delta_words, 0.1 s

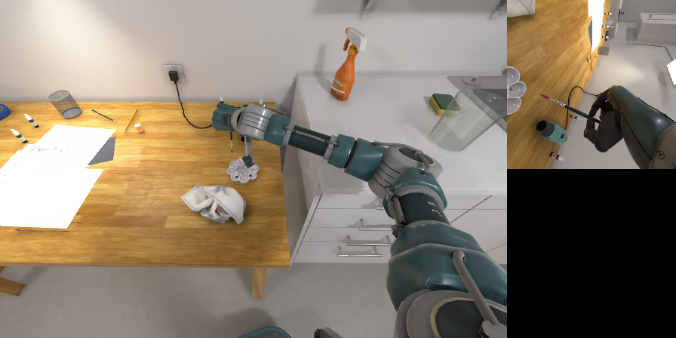R -77 457 580, 10 58 81, -99 0 13, 0, tips 18 36 106, 19 53 108, 7 44 64, -10 42 58, -22 41 52. Base. Head -17 50. Camera 614, 0 77 64, 100 0 0

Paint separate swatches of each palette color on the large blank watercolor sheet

R left 2 tipaway 0 open 1t501504498i501497498m500500500r500500500l500500500 B508520497 E500500
